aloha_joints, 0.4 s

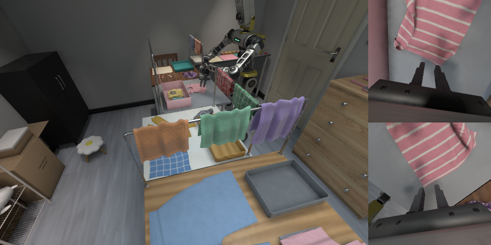R joints 31 36 -55 112 37 -95 -9, 387 -150 857, 17 -2 -99, 90 -40 16, 26. L joints 52 24 -73 92 49 -82 -29, 460 58 863, 18 -8 -98, -98 3 -19, 26. Torso joints 486. Base. Camera 901 1453 1583, -12 -76 -64, -98 21 -6
[0.914, 0.412, -1.275, 1.607, 0.850, -1.429, -0.503, 0.23, 0.544, 0.621, -0.963, 1.962, 0.650, -1.659, -0.164, 0.24, 0.486, 0.000, 0.000, 0.000]

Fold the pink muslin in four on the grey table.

[0.928, 0.415, -1.340, 1.603, 0.897, -1.419, -0.748, 0.23, 0.566, 0.634, -1.020, 1.933, 0.679, -1.622, -0.346, 0.24, 0.486, 0.000, 0.000, 0.000]
